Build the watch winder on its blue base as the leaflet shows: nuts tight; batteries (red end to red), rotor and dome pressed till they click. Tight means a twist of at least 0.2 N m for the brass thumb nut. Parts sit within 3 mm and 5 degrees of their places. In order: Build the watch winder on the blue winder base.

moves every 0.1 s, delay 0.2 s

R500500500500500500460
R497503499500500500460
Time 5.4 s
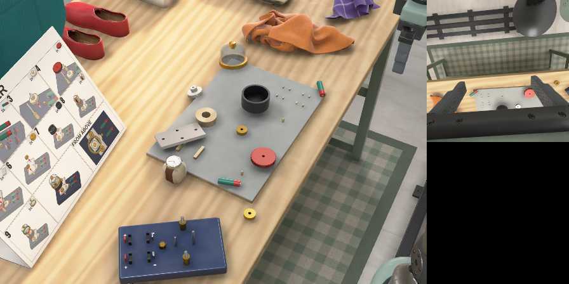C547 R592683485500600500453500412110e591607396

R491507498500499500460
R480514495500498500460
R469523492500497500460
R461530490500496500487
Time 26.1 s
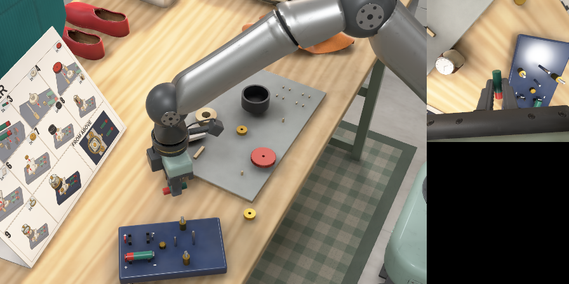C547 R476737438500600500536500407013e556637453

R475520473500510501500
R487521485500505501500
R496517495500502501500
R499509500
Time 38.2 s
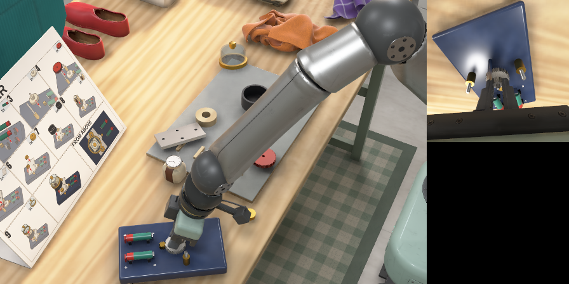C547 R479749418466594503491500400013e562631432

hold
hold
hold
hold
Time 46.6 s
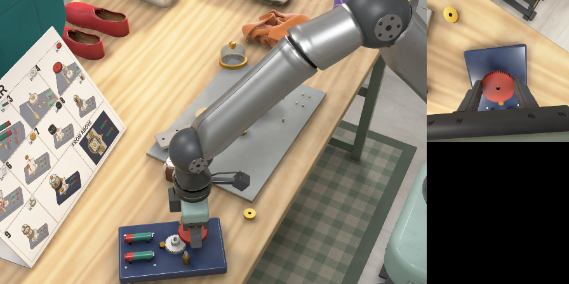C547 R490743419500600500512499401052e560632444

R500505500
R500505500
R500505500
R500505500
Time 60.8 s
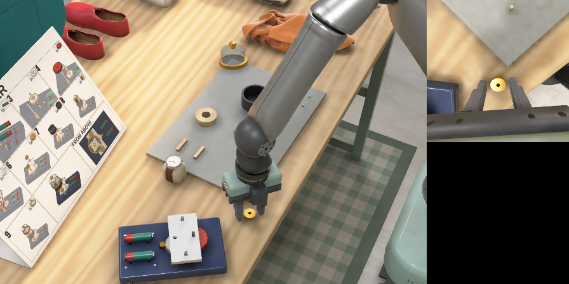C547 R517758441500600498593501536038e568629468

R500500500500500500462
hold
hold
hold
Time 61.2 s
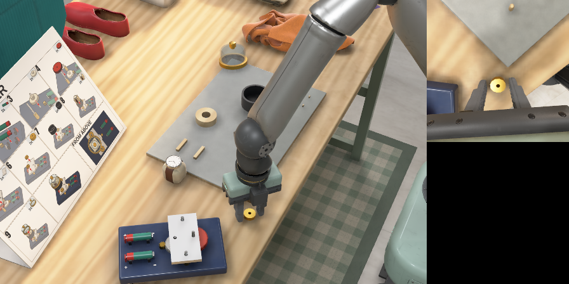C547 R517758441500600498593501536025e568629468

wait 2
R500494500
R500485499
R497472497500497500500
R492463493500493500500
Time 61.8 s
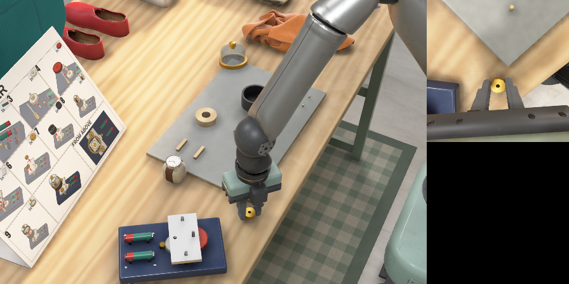C547 R517756441500600498593501536024e569629468

R483467483500485500500
R475476474501478500500
R469481469501473500500
R467483467500471500500
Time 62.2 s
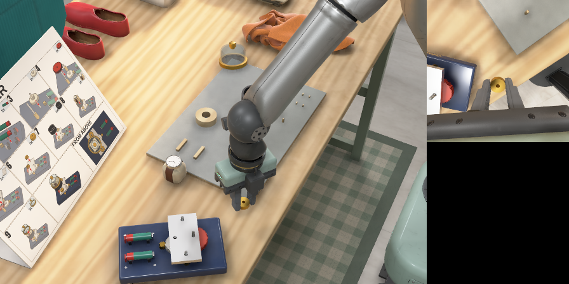C547 R512742436500600499586501552024e574624468

R467484467500471500500
R467484467500471501500
R468484467500472501500
R471489471500475500500
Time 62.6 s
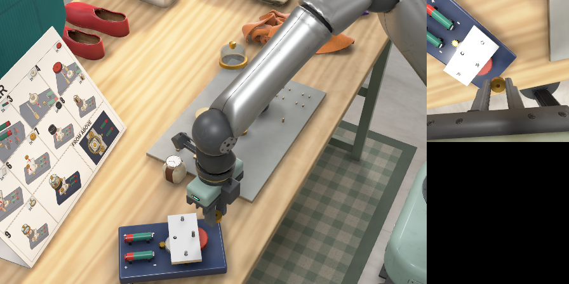C547 R498734421501600500555500583024e565631466

R478507478500481500500
R486522485500487501500
R492524493500493501500
R498517498
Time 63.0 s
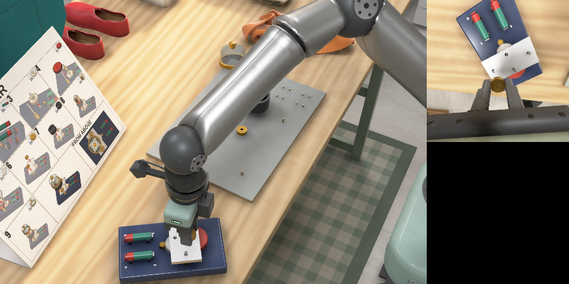C547 R487734409501600500524500597024e554640461

R500509500
hold
hold
hold
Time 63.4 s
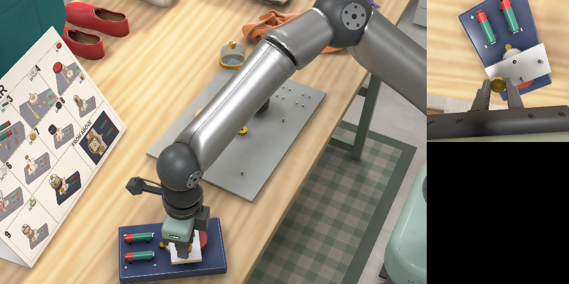C547 R486740408500600500520500598024e550645460

R501501500
R501503501500500499500
R500505501
R500505500500500499500
R500505499
R500505500
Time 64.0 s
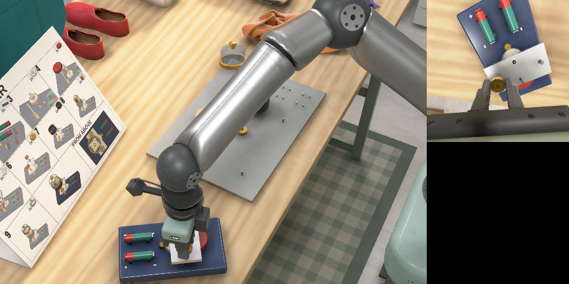C547 R486741408501600500520500598024e550646460

hold
hold
hold
hold
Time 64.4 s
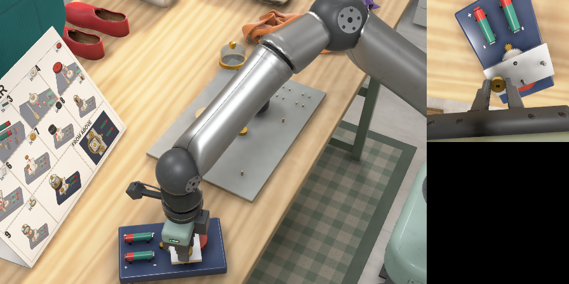C547 R486743408502600500520500598024e549646460

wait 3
R500500500500502500500
R500500500500515501500
R500501500501530502500
R500501500501541501500
R500501500500549501500
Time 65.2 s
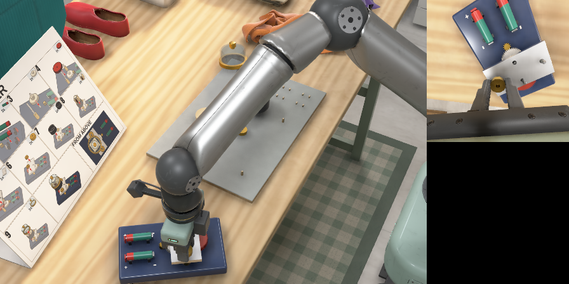C547 R486743408501600500530500596024e550646459

R500501500500552500500
R500501500500553500500
R500501500500553500500
R500501500500553500500
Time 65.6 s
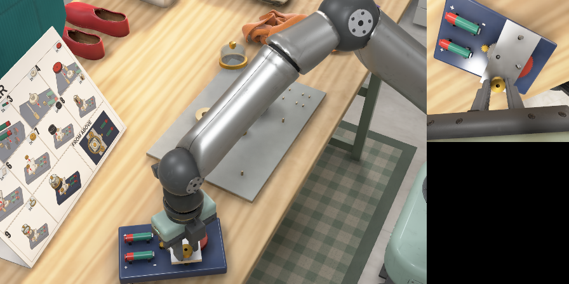C547 R486743408500600500585500553024e552641453

R500501500500553500500
R500501500500553500500
R500501500500552500500
R500501500500552500500
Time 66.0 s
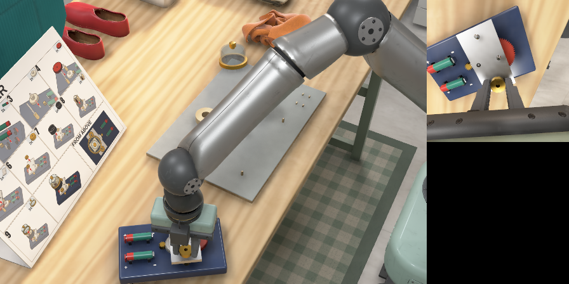C547 R486743408500600500597500474024e554638445

R500501500500553500500
R500501500500553500500
R500502500500553500500
R500502500500553500500
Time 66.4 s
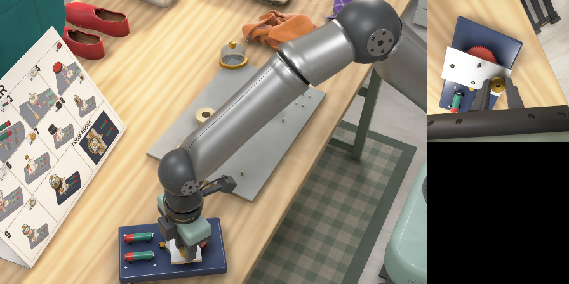C547 R486743408500600500548500412024e556636438

R500502500500553500500
R500502500500552500500
R500502500500552500500
R500502500500553500500
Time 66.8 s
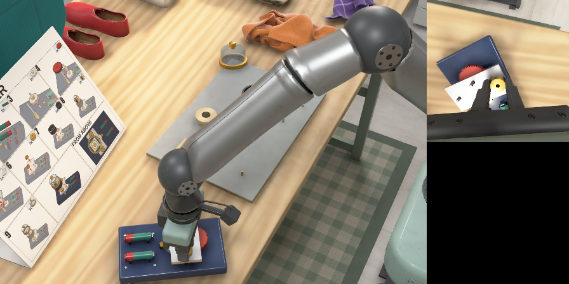C547 R486743408500600500469500405024e558635431

R500502500500553500500
R500502500500553500500
R500502500500553500500
R500502500500552500500
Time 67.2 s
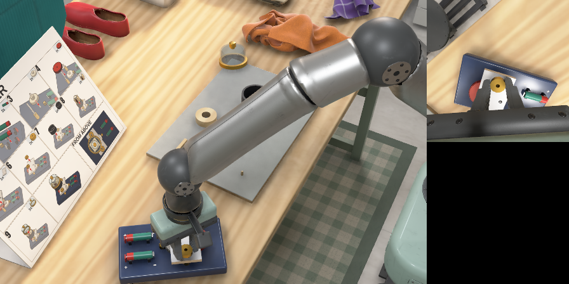C547 R486743408500600500410500457024e560635423

R500502500500552500500
R500502500500552500500
R500502500500545500500
R500501500500535500500
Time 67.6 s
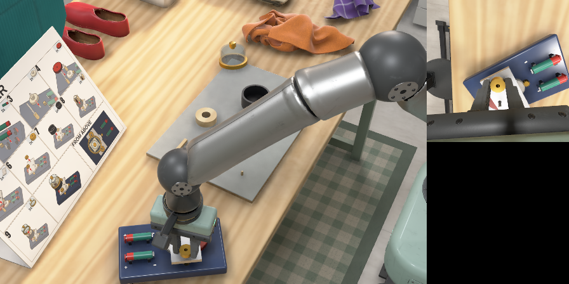C547 R486743408500600500407500536024e561636416

R500501500500520500500
hold
R500501500500501500500
hold
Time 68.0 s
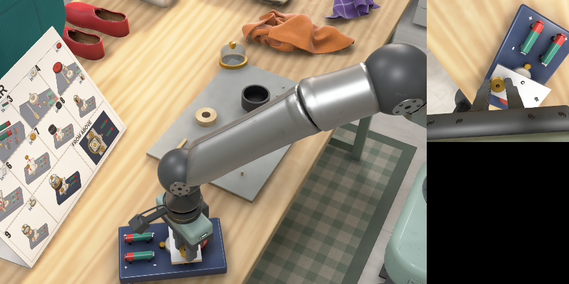C547 R486743408500600500438500578024e562637412

hold
R500501500500500500510
hold
hold
hold
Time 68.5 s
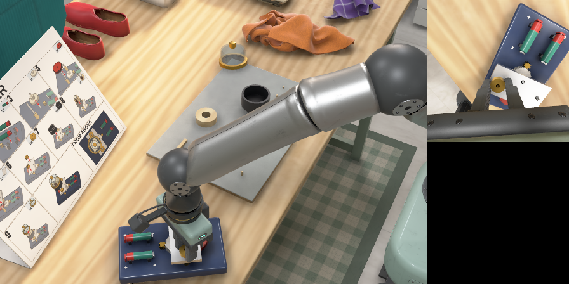C547 R486743408500600500439500579027e563637411

R500500500500497500500
R499500500500484500500
R499499500500470500500
R500499500500457500500
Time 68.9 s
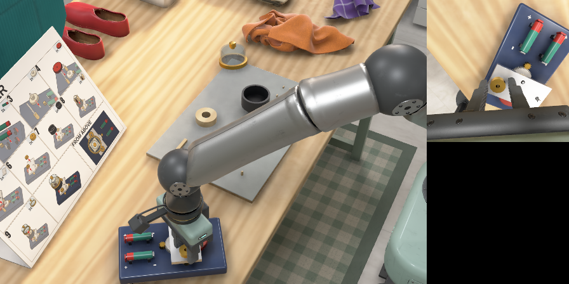C547 R486744408500600500437500578034e562637412

R501500500500448500500
R500500501500445500500
R500500500500445500500
R500500500500445500500
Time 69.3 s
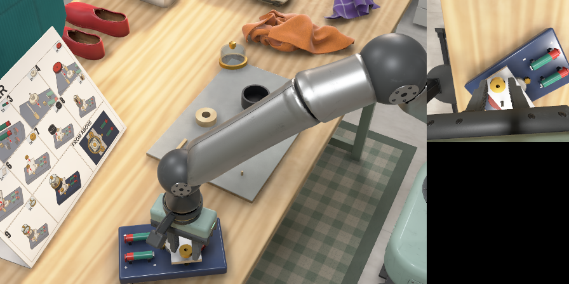C547 R486744408500600500404500527034e561636417

R500500500500445500500
R500500500500445500500
R500500500500445499500
R500500500500445499500
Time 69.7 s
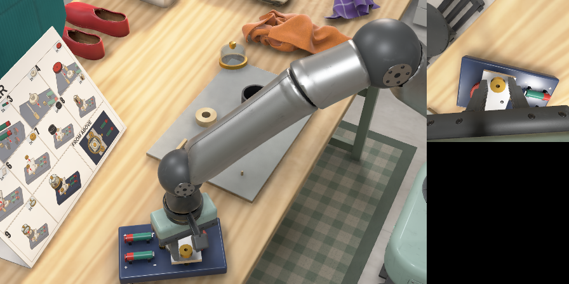C547 R486744408500600500416500445034e560635424

R500500500499445500500
R500500500499445500500
R500500500500445500500e495503520
R500500500500445500500
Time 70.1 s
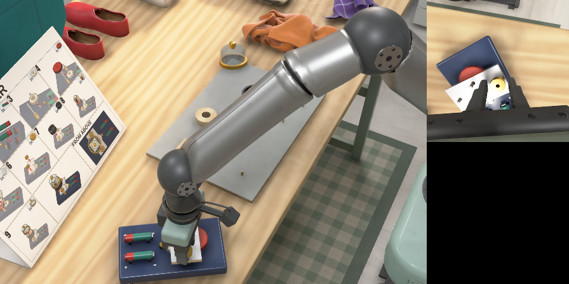C547 R486743408500600500486500401034e558635432

R500500500500445500500
R500501500500445500500
R500501500500445500500
R500500500500444500500
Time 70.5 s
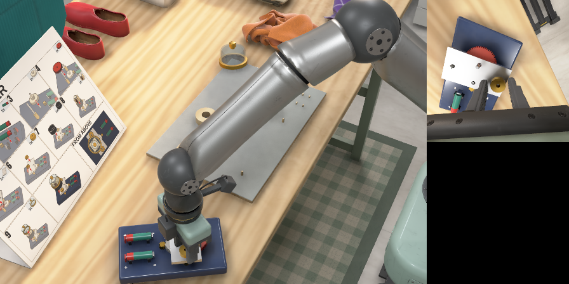C547 R486743408500600500565500424034e555637440

R500500500500445500500
R500500500500445500500
R500500500500445500500
R500500500500445500500
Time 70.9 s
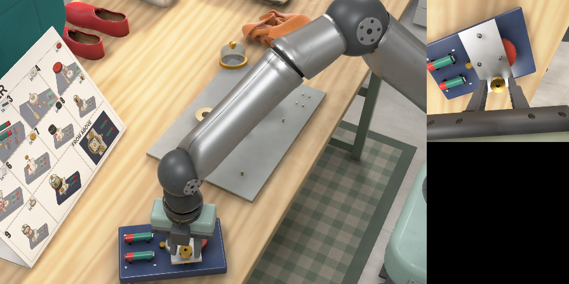C547 R486744408500600500600500499034e553639448

R500500500500446500500
R500500500500453500500
R501501500500463500500
R500500499500479500500
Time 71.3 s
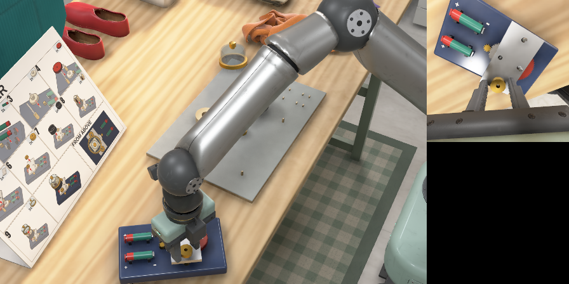C547 R486743408500600500567500574034e551643455

R500500500500493500466
hold
hold
hold
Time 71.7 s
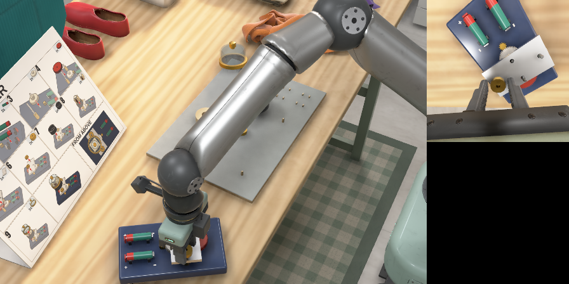C547 R486743408500600500537500593024e550645458

R500500500499503500500
R500501500500516500500
R500501500500531500500
R500501500500543500500
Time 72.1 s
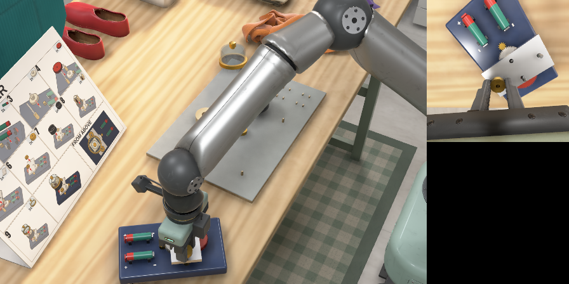C547 R486743408500600500541500591024e550644458

R500501500500551500500
R500501500500555500500
R500501500500556500500
R500501500500555500500
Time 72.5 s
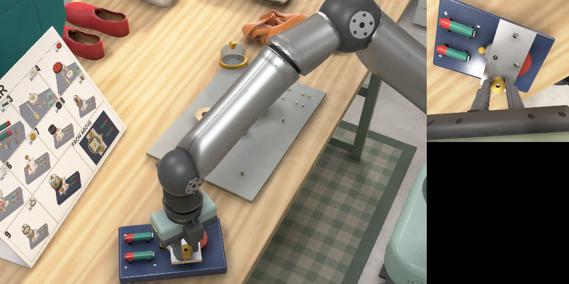C547 R486743408500600500590500544024e552641452

R500501500500555500500
R500501500500555500500
R500501500500555500500e503496486
R500501500500555500500
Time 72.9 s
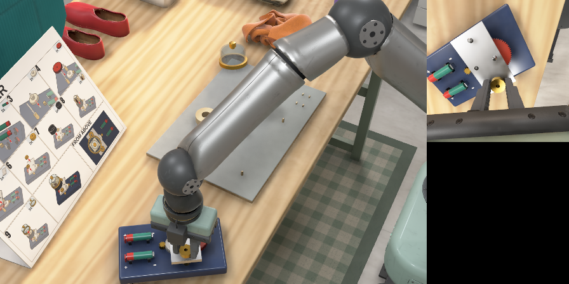C547 R486743408500600500592500461024e554638445

R500501500500556500500
R500501500500556500500
R500501500500555500500
R500501500500555500500
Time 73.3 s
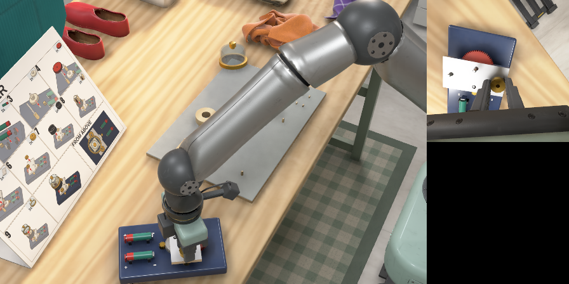C547 R486743408500600500531500405024e556636438

R500501500500555500500
R500501500500555500500
R500501500500555500500
R500501500500555500500
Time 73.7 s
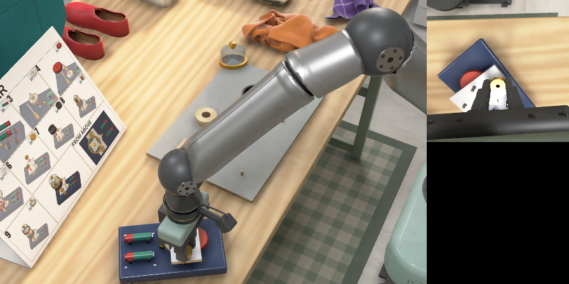C547 R486744408500600500449500414024e558635430

R500501500500555500500
R500501500500555500500
R500501500500556500500
R500501500500556500500
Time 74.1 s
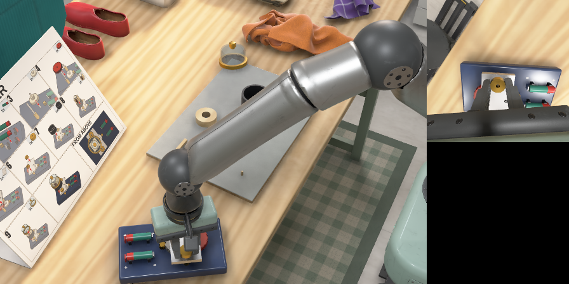C547 R486744408500600500402500481024e560635422

R500501500500554500500
R500501500500547500500
R500501500500537500500
R500501500500521500500
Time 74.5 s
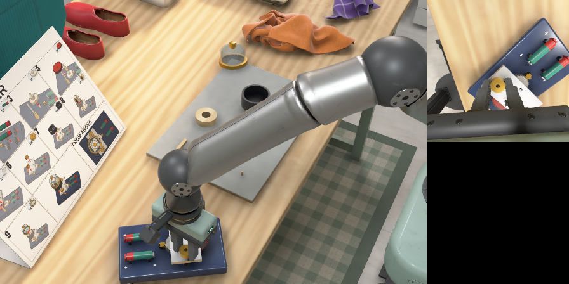C547 R486744408500600500420500560024e562636415

hold
hold
R500501500500499500510
hold
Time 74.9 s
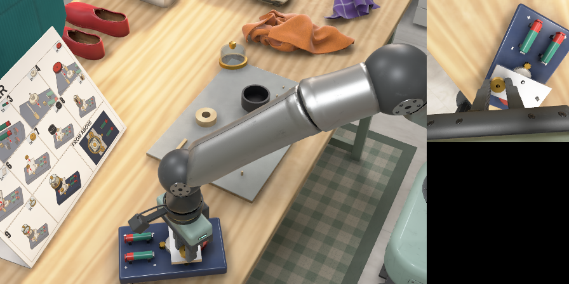C547 R486744408500600500439500579024e562637412

R500500500500497500500
R500499500500485500500
R500500500500470500500
R500500501500457500500
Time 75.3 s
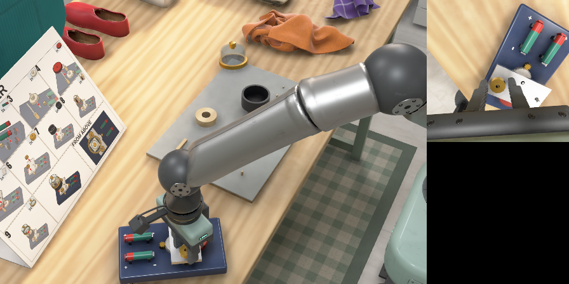C547 R486744408500600500435500576034e562637412

R500500500500448500500
R500500500500445500500
R499500500500445500500
R500500500500445500500
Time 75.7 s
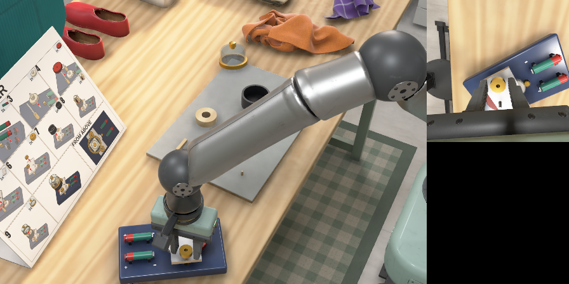C547 R486744408500600500401500516034e561636417

R500500500500445500500
R500500500500445499500
R500500500500444499500
R500500500500445500500
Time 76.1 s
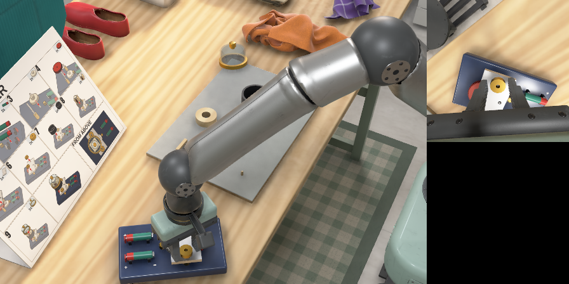C547 R486744408500600500422500437034e559635425

R500500500500445500500
R500500500500445500500
R500500500500445500500
R500500500500445500500
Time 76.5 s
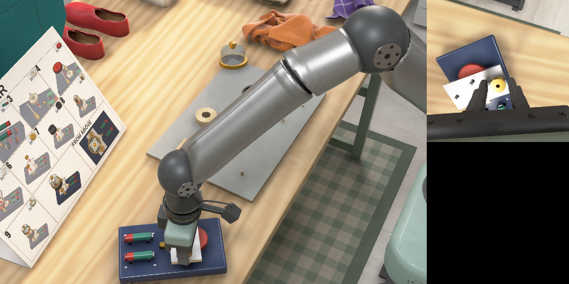C547 R486744408500600500497500400034e557635432

R500500500500445499500
R500500500500445499500
R500501500500445500500
R500500500499445500500
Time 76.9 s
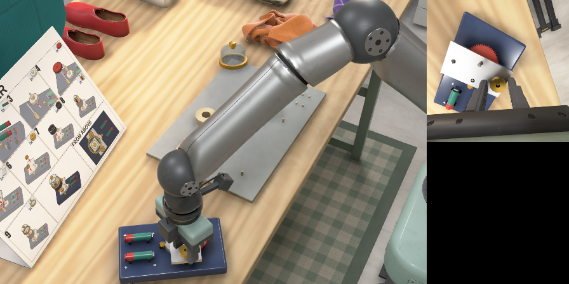C547 R486744408500600500573500432034e555637440

R501500500500445500500
R500500500500445500500e495508520
R500500500500445500500
R499501501500445500500
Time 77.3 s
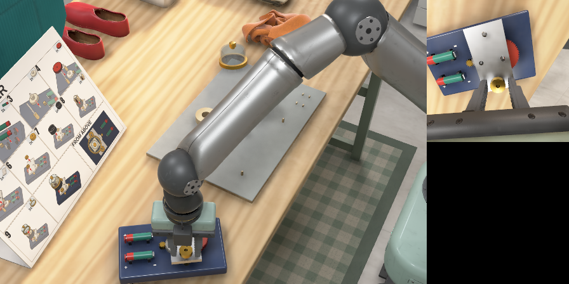C547 R486744408500600500600500510034e553639447

R501500499500446500500
R500500500500453500500
R500500501500463500500
R500500500499479500500
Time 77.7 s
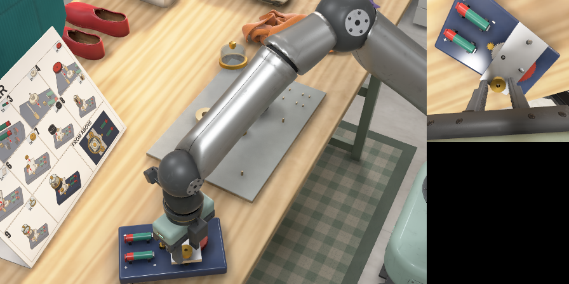C547 R486744408500600500560500580034e551643455

R500500500499493500466
hold
hold
R500500500
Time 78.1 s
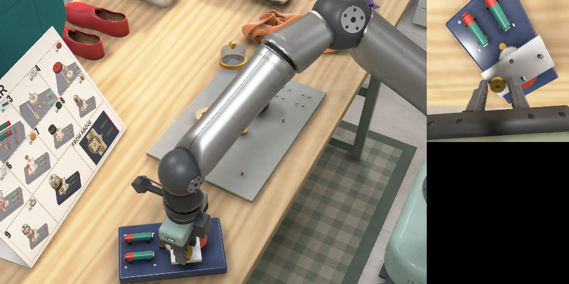C547 R486744408500600500537501593024e550645458

R500500500501503500500
R500501500500516500500
R500501500500531500500
R500501500500543500500
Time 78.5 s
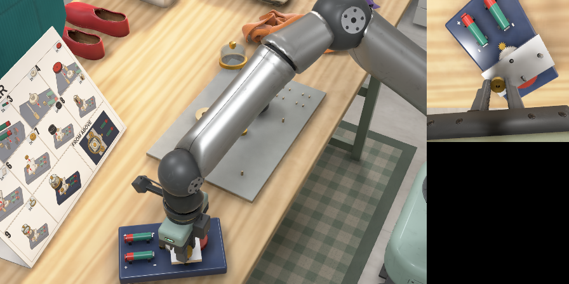C547 R486744408500600500542500591024e550645458

R500501500500551500500
R500501500500555500500
R500501500500555500500
R500501500500555500500
